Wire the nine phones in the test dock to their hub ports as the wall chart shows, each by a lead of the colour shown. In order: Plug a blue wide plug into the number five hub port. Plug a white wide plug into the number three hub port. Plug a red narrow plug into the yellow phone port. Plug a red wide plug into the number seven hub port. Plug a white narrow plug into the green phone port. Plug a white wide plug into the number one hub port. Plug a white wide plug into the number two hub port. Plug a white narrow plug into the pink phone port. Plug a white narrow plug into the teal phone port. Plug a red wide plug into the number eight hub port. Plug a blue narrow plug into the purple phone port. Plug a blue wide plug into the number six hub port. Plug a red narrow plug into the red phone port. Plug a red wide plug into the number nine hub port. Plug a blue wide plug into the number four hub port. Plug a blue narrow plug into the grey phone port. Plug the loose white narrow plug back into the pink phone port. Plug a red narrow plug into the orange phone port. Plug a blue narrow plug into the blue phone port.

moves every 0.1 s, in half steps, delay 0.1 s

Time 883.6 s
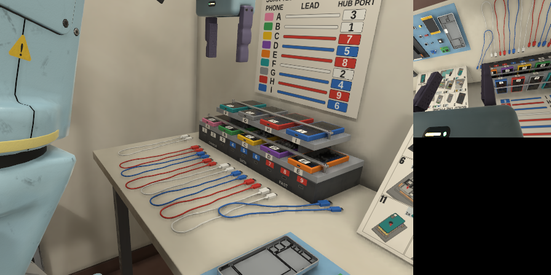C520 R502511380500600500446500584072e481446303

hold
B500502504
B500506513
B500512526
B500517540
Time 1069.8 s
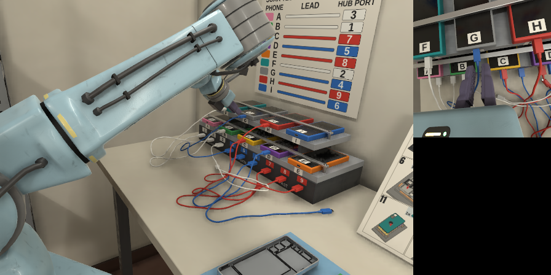C520 R524559467560567544559500420012e511500370

R482532468498464502500
R484534468498464502500
R482536466500462502500
R482536466500462502500e541530444
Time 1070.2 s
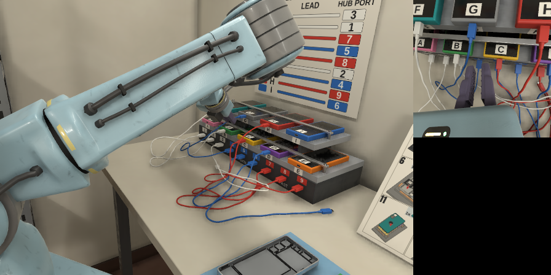C520 R520566460546568557578499438012e519502359

R482534466500464500500e538534448
R480536465498464500500e534532450
R480534465498464502500e530530451
R482534464498462502500
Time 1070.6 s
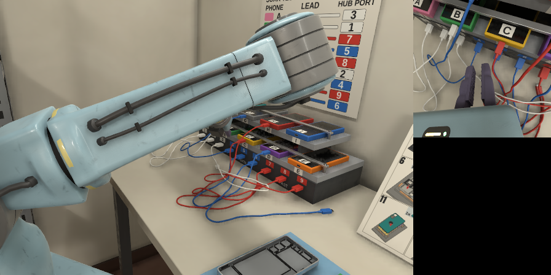C520 R516573452528569567592499462012e527508348

R482534464500464502500
R480536463500464500500
R481532470500468500500
R487524476500474502500
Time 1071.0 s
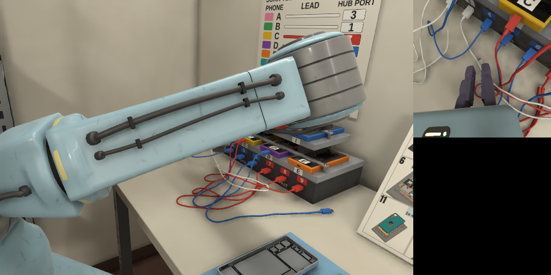C520 R511581445509569571599500488012e532514338

R492514485498484502500e504502484
R497506494e500502496
R500502498
hold
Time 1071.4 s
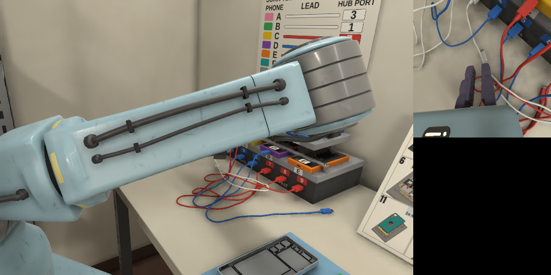C520 R510583442501570571600500498012e533515334

hold
R504508515500498500494
R511516529500494500500
R514522538500492500500
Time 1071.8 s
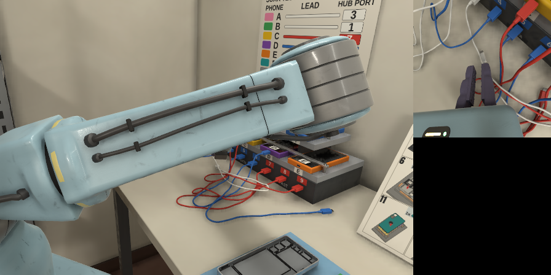C520 R511584444500570571600501499007e532515335

R514522538500492500500
R510526531500494500500
R507528523500496500500
R503528512e505530511
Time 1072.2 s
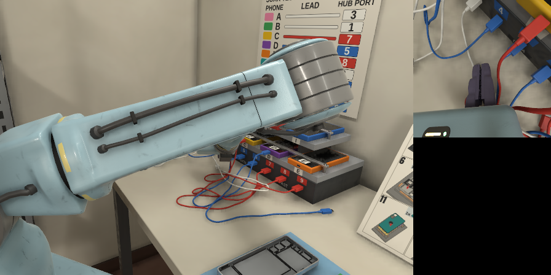C520 R513590451497570571600501504001e531516343

R499526508500500500511
R500516504
R498506502500500500520
R494502497
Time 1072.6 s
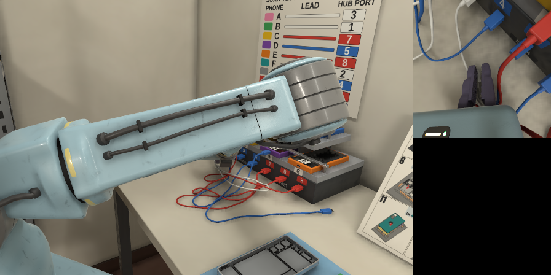C520 R513594453496570571600501505009e531521345

R493500495
R495502495
R499502494
R499506492
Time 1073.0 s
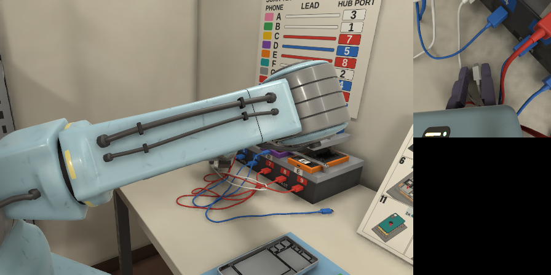C520 R512594452496570571600501505021e532522345

R499510490
R501512490
R501508492
R500504496
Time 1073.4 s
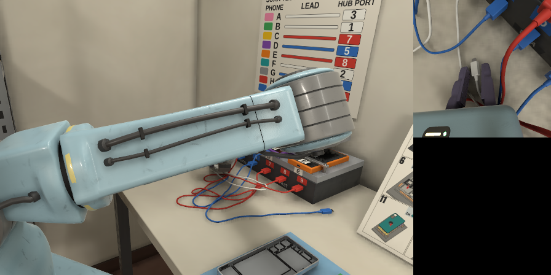C520 R512596450496570571600501505021e533524343

hold
hold
hold
hold
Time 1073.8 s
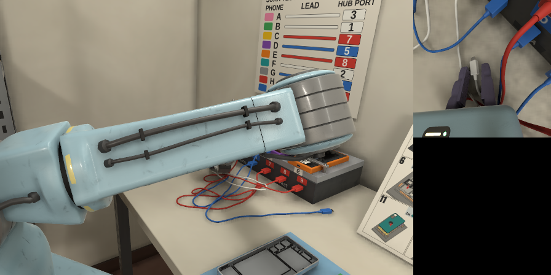C520 R512597450496570571600501505021e533525343

hold
hold
hold
R496498502502498486503
R494498503501496474494
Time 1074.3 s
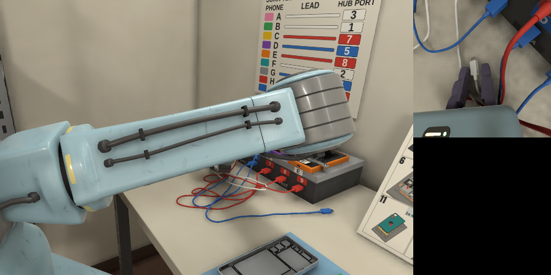C520 R512596450497570571600499505021e533525343

R493498505502496468500
R492498503502498470487
R494498501502500482500
R496500502501502492497
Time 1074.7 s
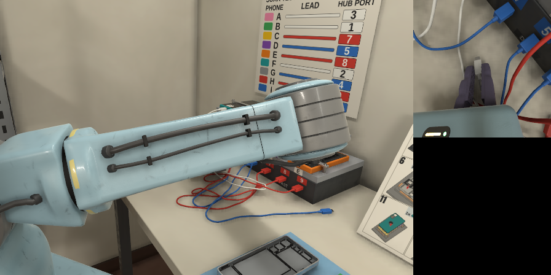C520 R510596451510568572597478507012e533528344

hold
R498500500500500500500
hold
R500500500500500504500
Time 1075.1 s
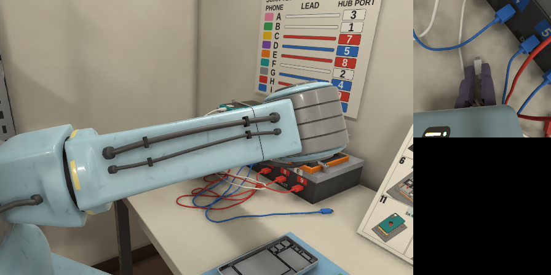C520 R510596451512568572597476506012e533529345

R500504500498500516500e503502492
R502504500499500528500
R502506500498500532500
R502506500499500528500
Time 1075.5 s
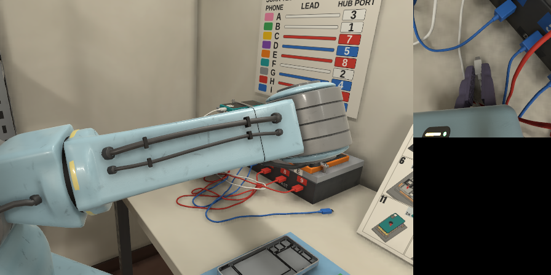C520 R510596451504569572599487507012e533528344

R500504500498500516500
R500504500
R500504500
R500504500500500500494
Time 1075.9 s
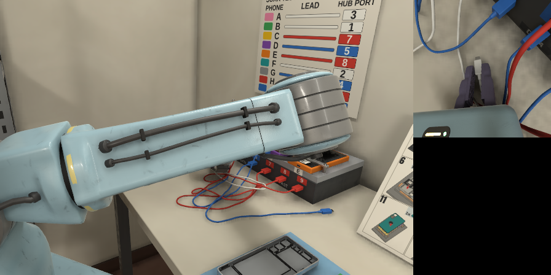C520 R510597451495570571600501506012e533525344

hold
hold
hold
hold
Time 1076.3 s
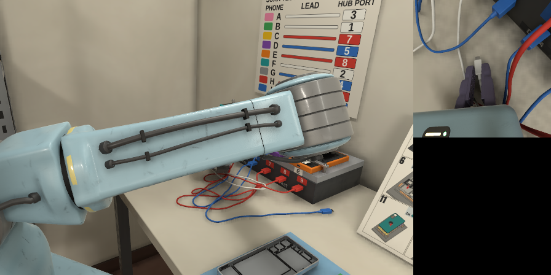C520 R510597451494569572600501507011e533526343

hold
R500486500
R500468498
R494452497500502500500
R487450494500506500500
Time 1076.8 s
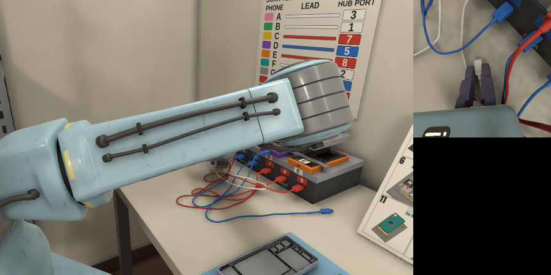C520 R510593450495570571600501506011e532522343

R469452492502516500500
R451454490504528498500
R439458501506534499500e500520518
R434464512508532499500
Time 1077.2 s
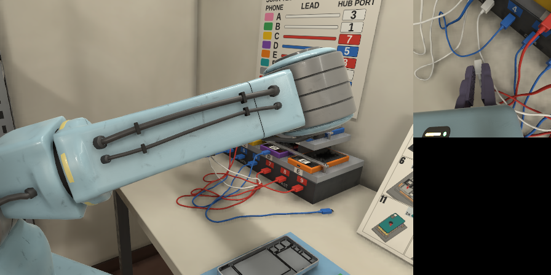C520 R502582449506568573600501491011e532518342

R435474524510532499500
R436478533510532497500
R439484541508530497500e457496592
R444490546506528497500e451496593
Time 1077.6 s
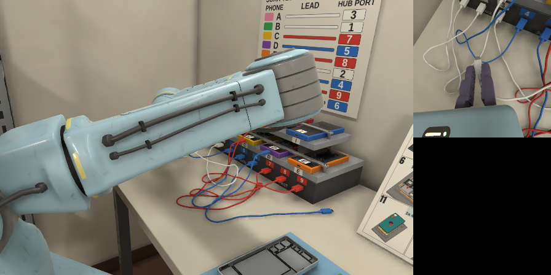C520 R489576455524563574595500468011e527519355

R452494549504528498500e445494590
R458494551504526498500e442496584
R465496544504522497500
R472498535504516497500
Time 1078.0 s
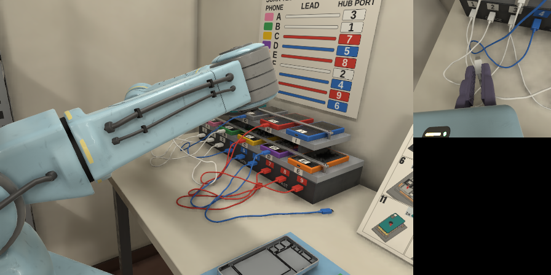C520 R479575465540560570587500450011e516518374

R485498520502510498500
hold
R500500500
hold
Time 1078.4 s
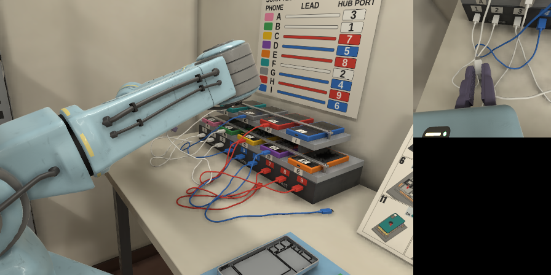C520 R476575469545558568583500445011e509518382

hold
hold
R502500518502508498500
R502500536504520497500
R498500552507528495500e445512556
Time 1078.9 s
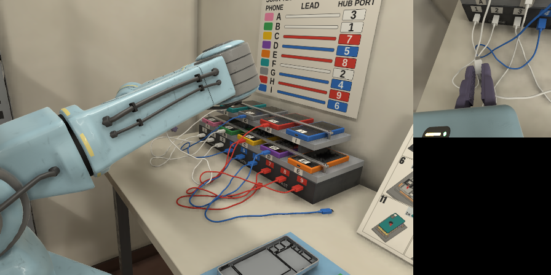C520 R476575470546558567582500443011e508518383

R501498559507532493500e439520559
R509502558507532493500
R520504553507528495500
R535504544504522497500
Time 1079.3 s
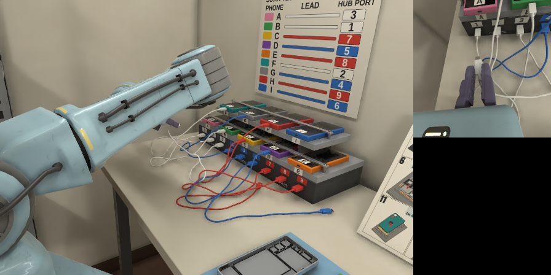C520 R477575482563552558568500426011e496521395

R546508540502514496500
R552510536500510496500
R553510532502508498500e495530511
R547508528502508498500e497526506
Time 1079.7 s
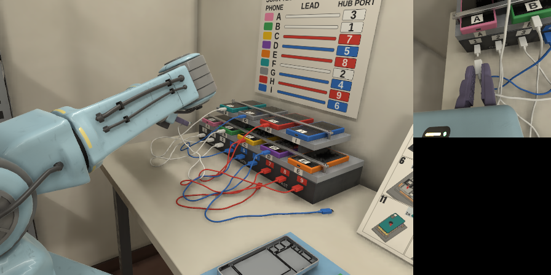C520 R486576491571549550558499418011e490526400

R542508523e497524508
R534506520
R528506515
R515504508
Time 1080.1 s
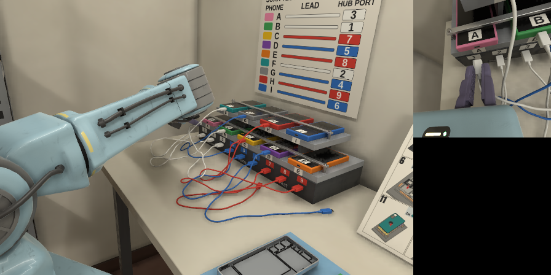C520 R495578497574548548554500416011e490531401

R504502502
hold
hold
R502498502
hold
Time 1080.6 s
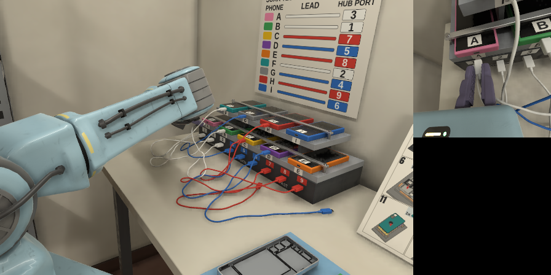C520 R497579498573548548555500416011e490532401

R503498504
R507498507
R509500507
R509500507
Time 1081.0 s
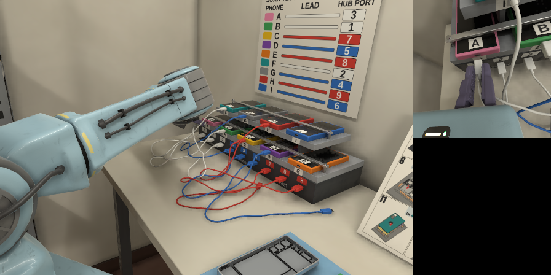C520 R498578499574548548555500416011e489532401

R511500507
R513500508
R517500510
R521500513
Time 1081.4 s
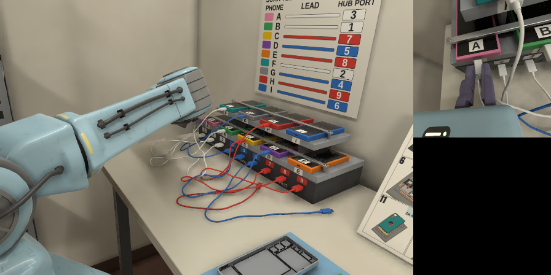C520 R499578500573549548555500416011e489532402

R519500512
R500502500
hold
hold
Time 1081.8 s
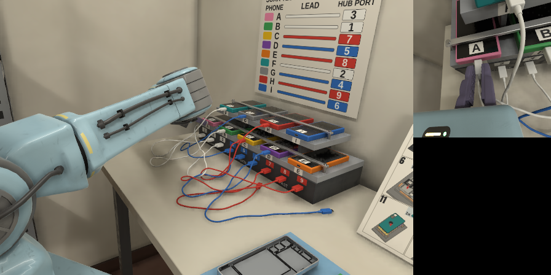C520 R500578500573549548555500416011e489532402

R502500500
hold
hold
R502500500500502500514
R502500500500502500513
